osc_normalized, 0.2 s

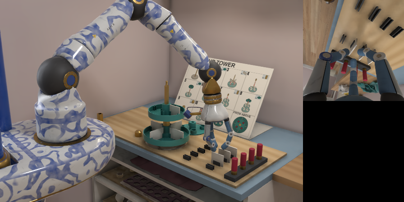R 542 -150 78, 2 -17 -98, 99 13 0, 24, tips 0 -20 146, 17 10 147, -17 10 146. Camera -367 -973 626, 58 76 -31, 79 -61 0

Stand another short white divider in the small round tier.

[-0.004, 0.003, -0.096, 0.000, 0.001, 0.014, 0.66, 0.000, 0.000, 0.000, 0.000, 0.000, 0.000, 0.000, 0.000, 0.000]
